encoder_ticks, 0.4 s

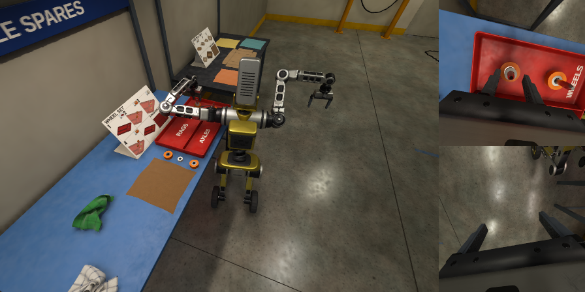R joints 129 -3 82 99 50 92 80, 246 -512 142, 0 0 -100, 0 100 0, 110. L joints 54 109 -24 128 -65 92 15, 286 374 93, 25 -6 -97, -24 -97 0, 47. Torso joints 233. Base. Camera -1015 13 1005, 67 9 -74, 14 -99 0
3513,2013,2979,3179,2619,3097,2957,110,2663,3287,1770,3500,1307,3099,2215,47,233,0,0,2048

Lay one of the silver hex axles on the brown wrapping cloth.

3513,2013,2979,3179,2619,3097,2957,110,2636,3257,1849,3472,1321,3157,2231,47,233,0,0,2048
